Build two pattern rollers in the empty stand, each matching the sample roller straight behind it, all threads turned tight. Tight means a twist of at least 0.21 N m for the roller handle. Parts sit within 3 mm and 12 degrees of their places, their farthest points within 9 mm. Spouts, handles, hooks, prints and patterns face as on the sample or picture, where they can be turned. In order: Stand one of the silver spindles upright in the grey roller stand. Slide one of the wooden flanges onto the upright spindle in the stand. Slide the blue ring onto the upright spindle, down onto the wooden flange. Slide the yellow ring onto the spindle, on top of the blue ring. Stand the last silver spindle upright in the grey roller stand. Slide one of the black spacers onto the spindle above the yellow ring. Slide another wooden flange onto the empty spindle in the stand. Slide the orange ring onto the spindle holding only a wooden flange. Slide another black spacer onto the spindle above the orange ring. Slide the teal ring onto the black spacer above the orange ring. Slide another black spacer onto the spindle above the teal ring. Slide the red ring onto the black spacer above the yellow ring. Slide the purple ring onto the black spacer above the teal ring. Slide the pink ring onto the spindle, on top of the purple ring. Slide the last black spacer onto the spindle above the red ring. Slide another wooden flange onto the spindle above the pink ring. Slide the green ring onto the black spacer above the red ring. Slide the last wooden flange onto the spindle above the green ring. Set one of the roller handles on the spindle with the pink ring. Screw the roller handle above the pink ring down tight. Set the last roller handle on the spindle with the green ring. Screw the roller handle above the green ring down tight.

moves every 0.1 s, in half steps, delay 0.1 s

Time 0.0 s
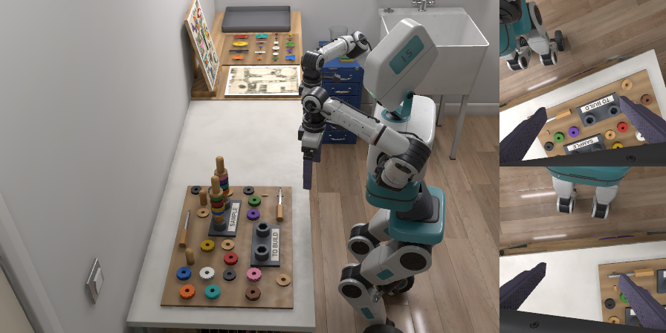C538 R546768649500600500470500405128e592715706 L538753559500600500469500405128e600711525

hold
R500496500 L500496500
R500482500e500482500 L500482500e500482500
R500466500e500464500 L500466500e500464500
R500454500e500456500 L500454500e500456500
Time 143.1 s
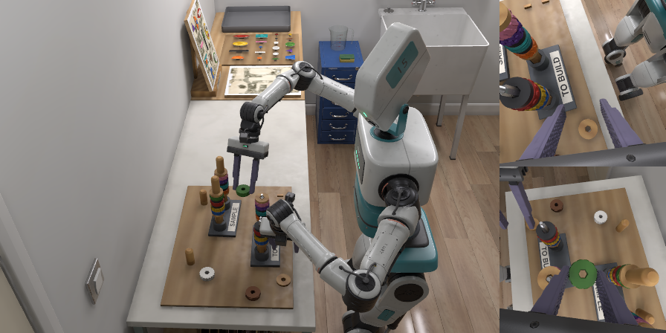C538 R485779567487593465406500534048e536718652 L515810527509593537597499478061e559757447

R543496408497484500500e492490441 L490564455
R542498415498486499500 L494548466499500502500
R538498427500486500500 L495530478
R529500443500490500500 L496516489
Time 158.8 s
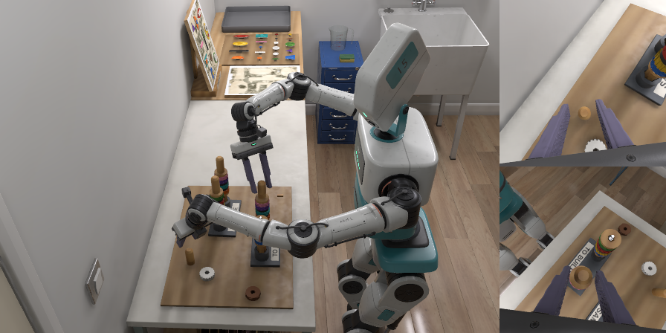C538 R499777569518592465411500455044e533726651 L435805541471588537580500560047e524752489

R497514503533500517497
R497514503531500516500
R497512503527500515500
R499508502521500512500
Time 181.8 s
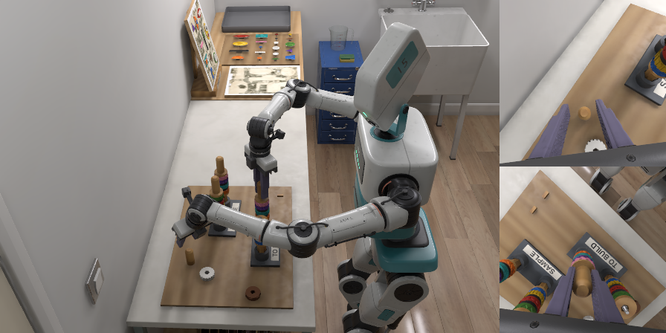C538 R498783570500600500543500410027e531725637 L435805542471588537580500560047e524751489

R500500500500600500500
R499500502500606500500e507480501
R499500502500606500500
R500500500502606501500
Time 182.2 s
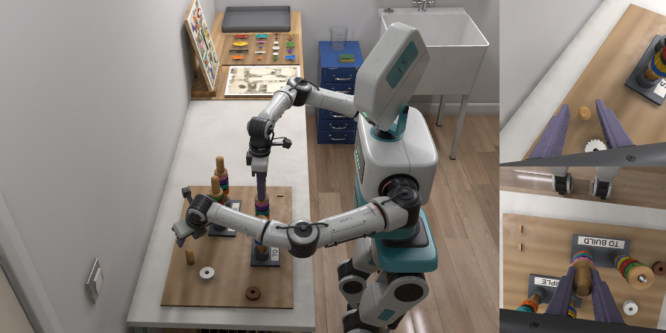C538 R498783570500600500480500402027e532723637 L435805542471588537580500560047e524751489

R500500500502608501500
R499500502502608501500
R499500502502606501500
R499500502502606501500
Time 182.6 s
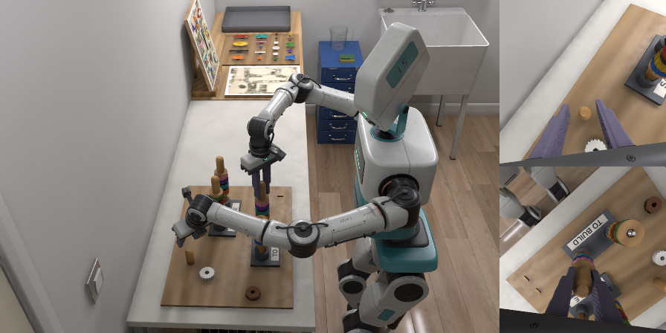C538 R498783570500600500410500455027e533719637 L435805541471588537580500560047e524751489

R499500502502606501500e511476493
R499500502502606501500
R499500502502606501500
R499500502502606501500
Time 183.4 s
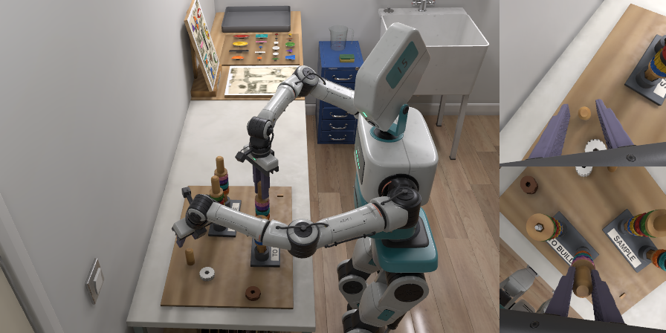C538 R498783570500600500450500587027e536712635 L435805542471588537580500560047e524752489

R499500502501606498500
R500500500503606500500
R500500500503606500500
R502500501502606501500e517474483
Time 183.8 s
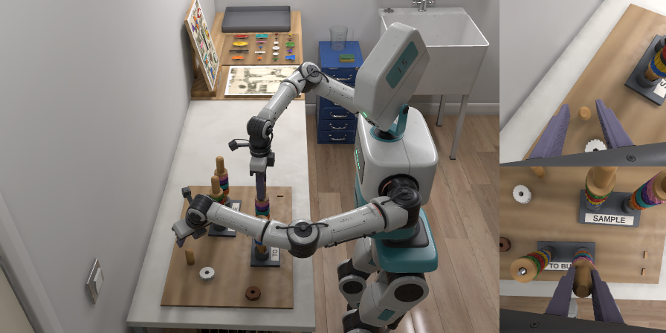C538 R498783570500600499528501596027e539707633 L435805542471588537580500560047e524751489

R502500501502608501500
R500500500503608500500
R500500500501606498500
R499500502501606498500
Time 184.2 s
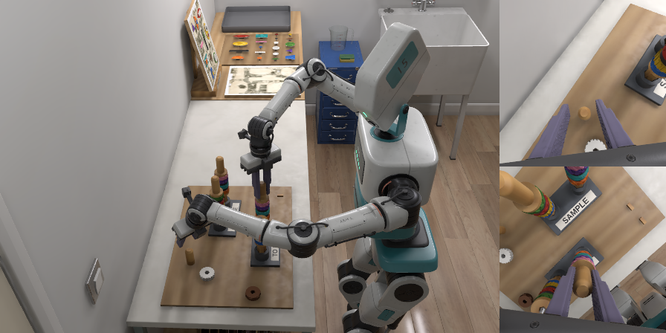C538 R498783570500600500593500537027e543702629 L435805542471588537580500560047e524751489

R502500501502606501500
R502500501502606501500e523476472
R500500500501582498500
R499500502501540498500
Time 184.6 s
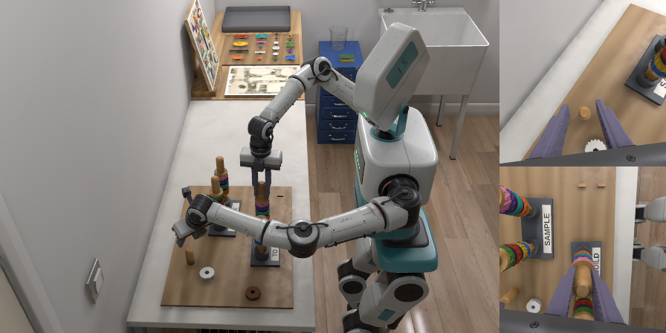C538 R498783570500600499592500461027e547697624 L435805541471588537580500560047e524752489

hold
hold
R500498500500500500510
hold
hold
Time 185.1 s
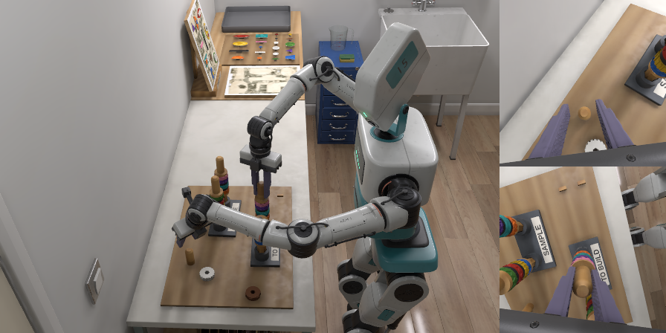C538 R498783570500600499588500452027e548697624 L435805542471588537580500560047e524751489

hold
hold
hold
R500502500500492500500
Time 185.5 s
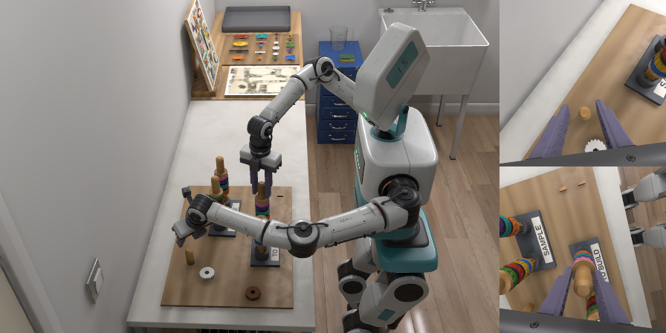C538 R498783570500600500588500452037e548697624 L435805542471588537580500560047e524751489

R500502500500454500500
R502500501500412500500
R500500500502394501500
R500500500502392501500
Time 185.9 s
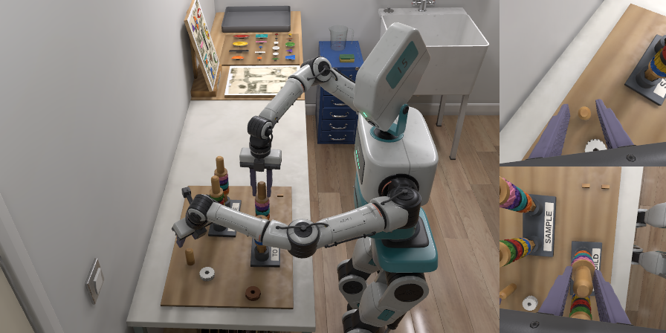C538 R498783570500600500600500494037e546699627 L435805542471588537580500560047e524751489

R500500500500390500500
R500500500500390500500
R500502500500390500500
R500500500500392500500e487518513
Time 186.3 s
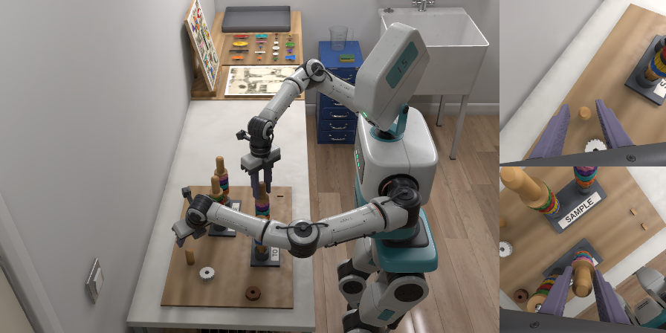C538 R498783570500600500571500570037e542704631 L435805542471588537580500560047e524751489

R500500500500392500500
R500500500500390500500
R499502502500390500500
R500500500500392500500
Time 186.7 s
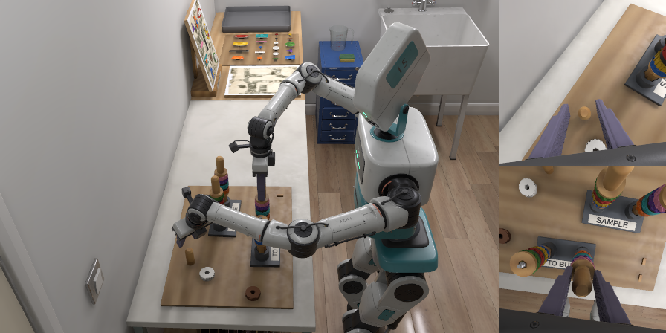C538 R498783570500600500497500600037e538708634 L435805541471588537580500560047e524751489

R501500498500392500500
R500500500500390500500e491516505
R500500500500390500500
R500500500500390500500
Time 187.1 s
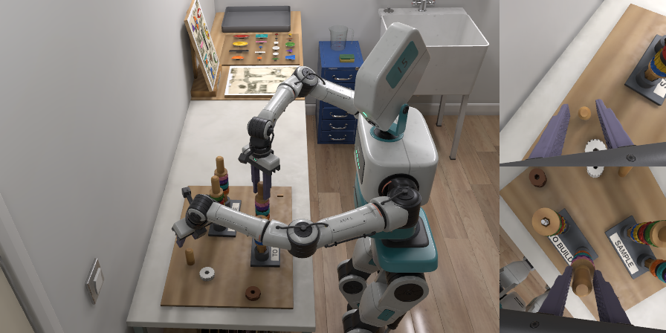C538 R498783570500600500424500565037e536713635 L435805542471588537580500560047e524751489

R500502500500390500500
R500500500500392500500
R500500500500392500500
R502500501500390500500
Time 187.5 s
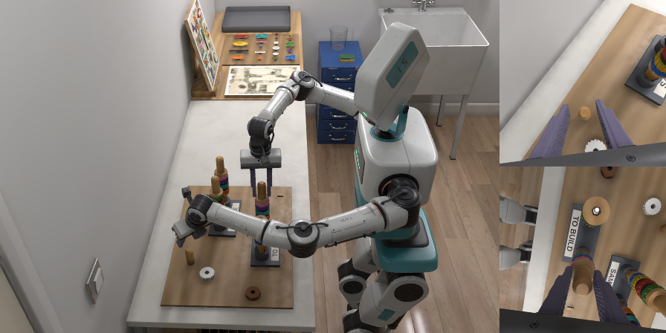C538 R498783570500600500401500489037e534718637 L435805542471588537580500560047e524751489

R500502500500390500500e496512499
R500500500500390500500
R500500500500390500500
R500500500500390500500
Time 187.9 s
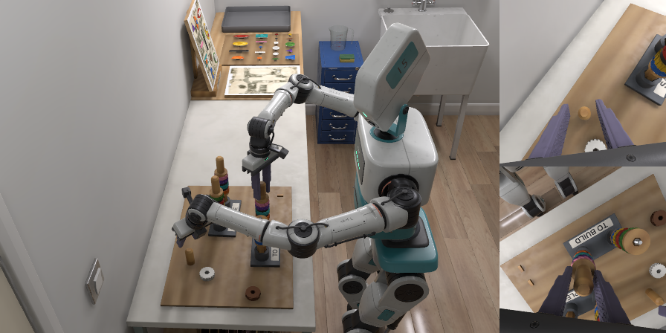C538 R498783570500600499441500419037e532721637 L435805541471588537580500560047e524752489

R500500500502392501500
R500500500500392500500
R500500500500390500500
R499500502500396500463
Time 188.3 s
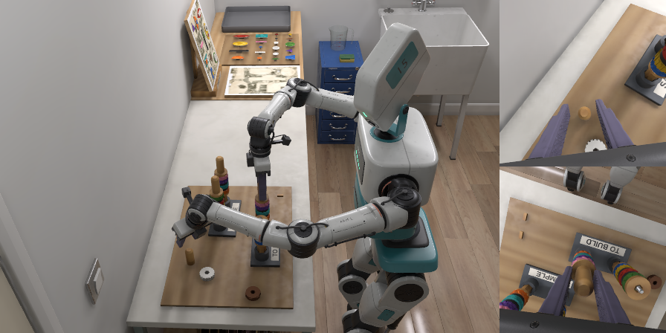C538 R498783570500600499530500405037e531726638 L435805541471588537580500560047e524752489

R500500500502430501500e500498497
R500500500502468501500
R501500498500496500500
R500500500500512500500
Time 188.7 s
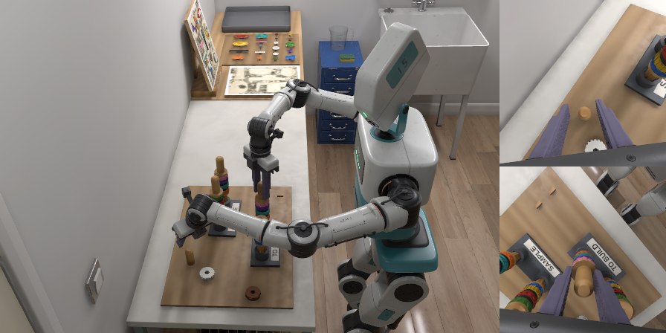C538 R498783570500600500559500419034e531725637 L435805541471588537580500560047e524751489

R500500500500526500500
R500500500500540500500
R500500500500566500500
R499500502500592500500
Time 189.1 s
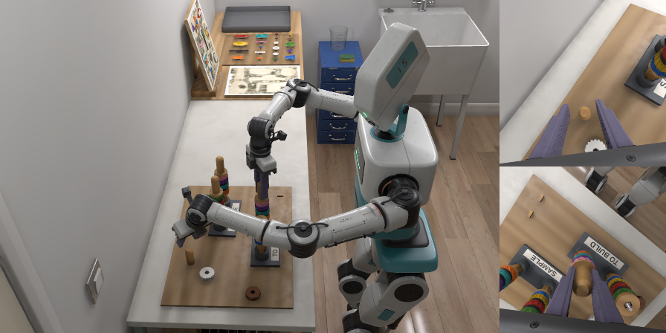C538 R498783570500600500537500407027e531725637 L435805542471588537580500560047e524752489

R499500502500602500500
R499500502500604500500
R500500500500604500500
R500500500500604500500
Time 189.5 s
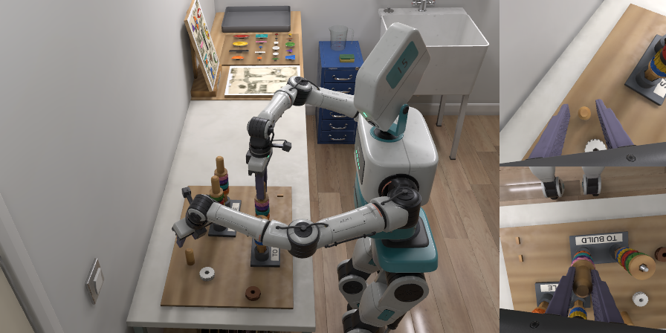C538 R498783570500600500463500407027e532723637 L435805541471588537580500560047e524752489

R500500500502604501500e508480499
R500500500502604501500
R499500502500604500500
R499500502500604500500
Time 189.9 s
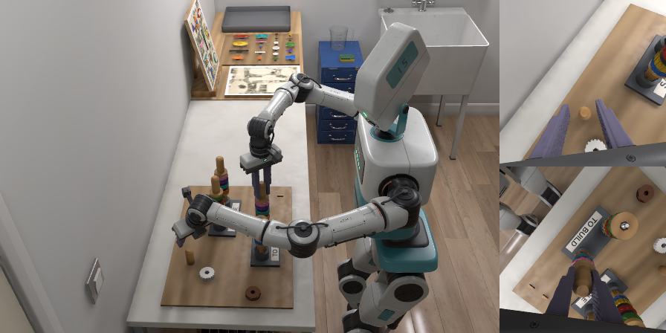C538 R498783570500600500408500461027e533720637 L435805541471588537580500560047e524751489

R499500502502604501500
R500500500502604501500e511476493
R500500500502604501500
R499500502502604501500
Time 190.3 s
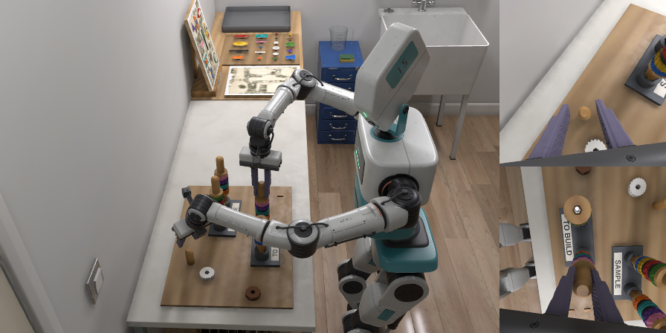C538 R498783570500600499407500537027e534716636 L435805541471588537580500560047e524752489

R499500502502604501500
R499500502502604501500
R500500500502604501500
R500500500500604500500e513474487
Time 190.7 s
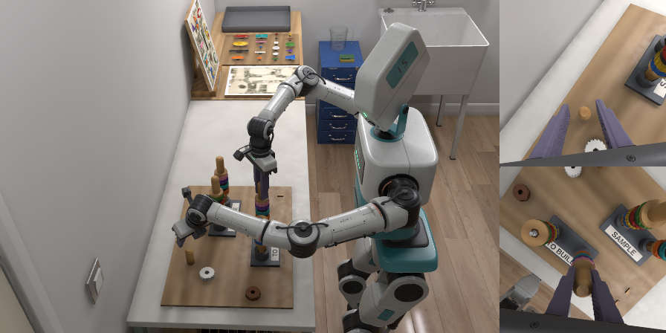C538 R498783570500600499461500592027e536712635 L435805541471588537580500560047e524752489

R499500502500604500500
R500500500502604501500
R500500500503604500500
R500500500500604500500
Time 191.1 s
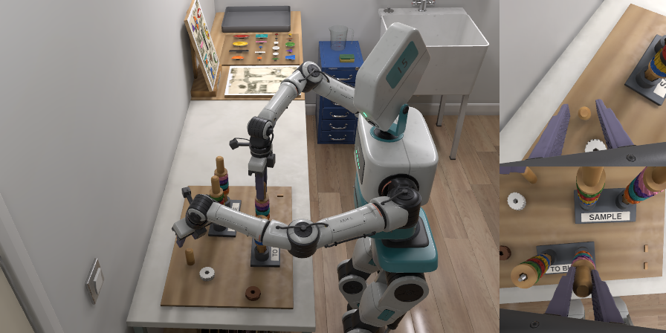C538 R498783570500600500537500593027e539707633 L435805542471588537580500560047e524751489

R500500503500606500500
R502500501500606500500
R500500500501606498500
R500500500501600498500e519478477
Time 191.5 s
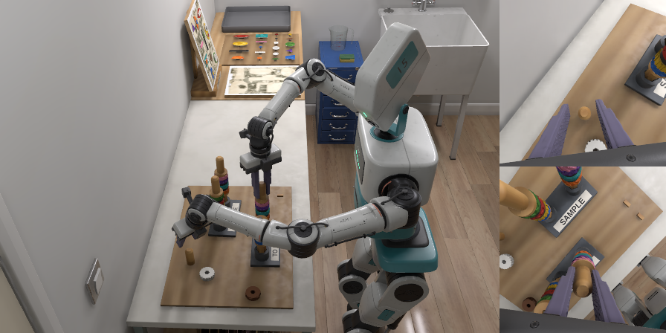C538 R498783570500600500592500540028e542703631 L435805541471588537580500560047e524751489

R500500500500562500500
hold
R500500500500506500500
hold
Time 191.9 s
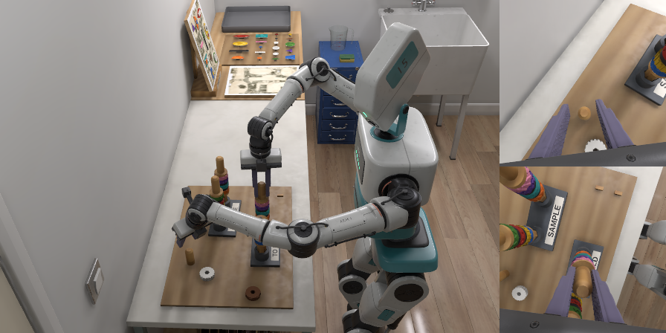C538 R498783570500600500600500504027e545700628 L435805542471588537580500560047e524751489

hold
R500500500500500500510
hold
hold
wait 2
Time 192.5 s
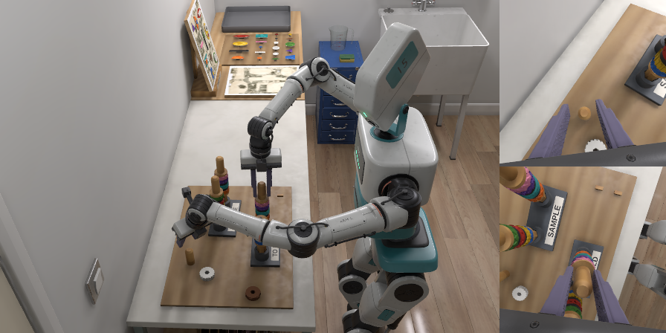C538 R498783570500600500600500504037e545700628 L435805542471588537580500560047e524751489

hold
R500500500500494500500
R500500500500456500500
R500500500500416500500
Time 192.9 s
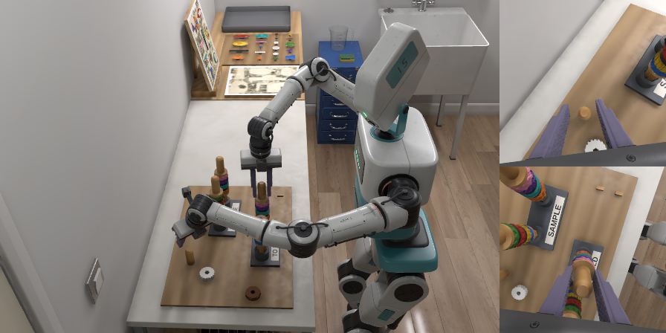C538 R498783570500600500600500510037e545700628 L435805542471588537580500560047e524751489

R499500502500398500500
R500500500500402500463
R500500500500434500500
R500500500500470500500
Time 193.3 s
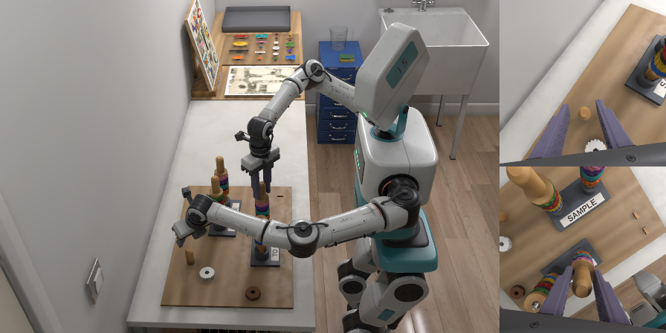C538 R498783570500600500570500572037e541705631 L435805542471588537580500560047e524751489

R501500498500494500500
R500500500500510500500
R500500500500526500500
R500500500500542500500
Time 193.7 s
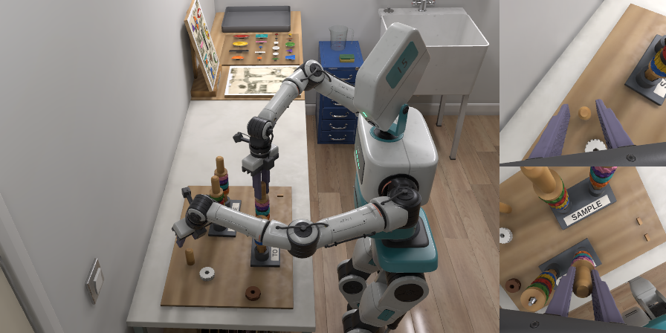C538 R498783570500600500571500571027e541705631 L435805541471588537580500560047e524751489

R500500500500566500500
R500500500500580500500
R500500500500556500500
R500500500500522500500
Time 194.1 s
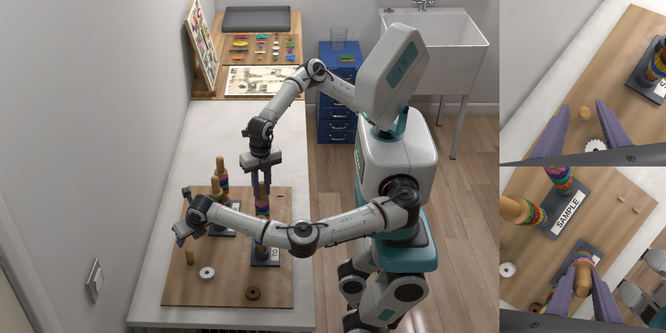C538 R498783570500600500594500534028e542703630 L435805542471588537580500560047e524751489

hold
hold
R500500500500530500500
R500500500500558500500
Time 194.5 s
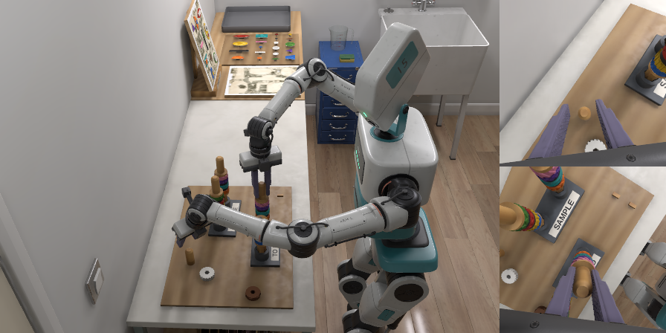C538 R498783570500600500597500522027e543702629 L435805542471588537580500560047e524751489

R501500498500570500500
R500500500500566500500e515484479
R500500500500542500500
hold
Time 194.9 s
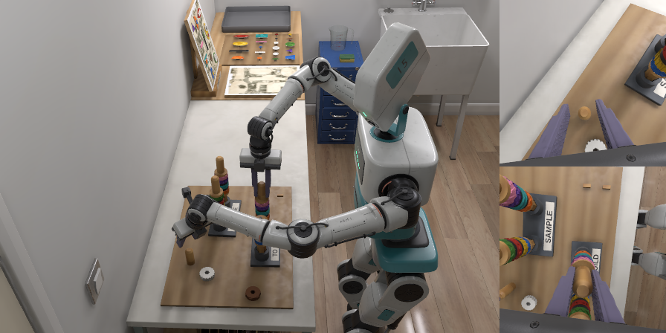C538 R498783570500600500598500482028e545699627 L435805541471588537580500560047e524752489

R500500500500504500500
hold
R498500499500502500515
hold
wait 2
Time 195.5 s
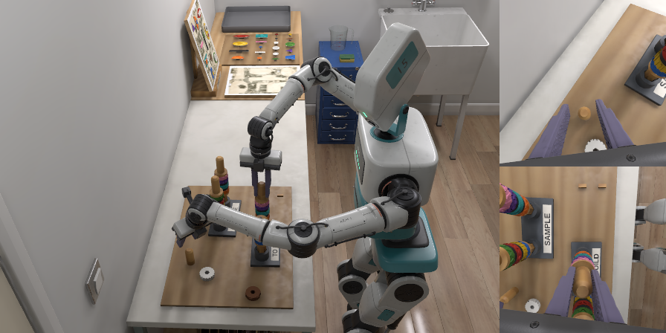C538 R498783570500600500598500479035e546699626 L435805542471588537580500560047e524752489

hold
hold
R500500503 L500502500
R502496510 L500510500
R505490519 L499522502
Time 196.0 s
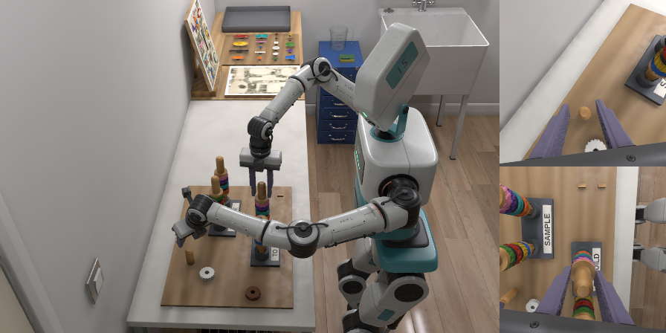C538 R498783571500600500598500479042e546699627 L435806542471588537580500560047e524752489

R510480535 L499536502
R517476548500496500504 L499548502
R526480556500486500500 L500556500
R538488558501474498509 L500554500
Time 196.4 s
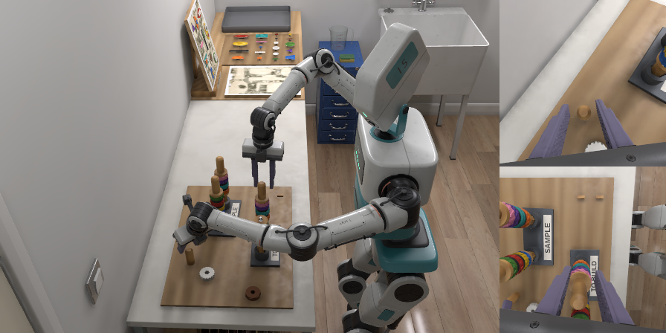C538 R502779581499600499599501483042e550694637 L435815542471588537580500560047e524757490

R545494558501468498500 L500542500
R548496558501466498505 L499526502500500500460
R548498558501464498500 L500514500500500500460
R548498558500466500503 L500506500500500500460
